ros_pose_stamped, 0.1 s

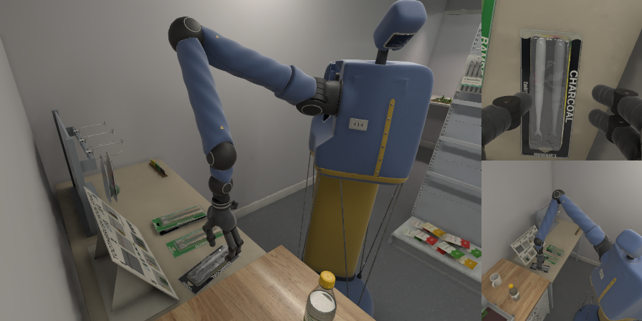R 571 -486 901, 0 0 -100, 41 91 0, 65, tips 0 -45 177, 15 43 178, -15 43 178. Base. Camera 1246 -245 1582, -87 -23 -43, -26 96 2
pose: {position: {x: 0.5714, y: -0.4863, z: 0.9011}, orientation: {x: -0.210, y: -0.978, z: 0.002, w: 0.001}}
gripper: {position: 0.0650}
thumb: {thumb_x: 0.0000, thumb_y: -0.0446, thumb_z: 0.1765}
index: {index_x: 0.0152, index_y: 0.0433, index_z: 0.1783}
middle: {middle_x: -0.0152, middle_y: 0.0427, middle_z: 0.1782}
base: {forward: 0.0000, left: 0.0000, turn_left: 0.000}

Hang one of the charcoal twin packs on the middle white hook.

pose: {position: {x: 0.5748, y: -0.4900, z: 0.9013}, orientation: {x: -0.210, y: -0.978, z: 0.002, w: 0.002}}
gripper: {position: 0.0656}
thumb: {thumb_x: 0.0000, thumb_y: -0.0453, thumb_z: 0.1770}
index: {index_x: 0.0152, index_y: 0.0434, index_z: 0.1783}
middle: {middle_x: -0.0152, middle_y: 0.0432, middle_z: 0.1782}
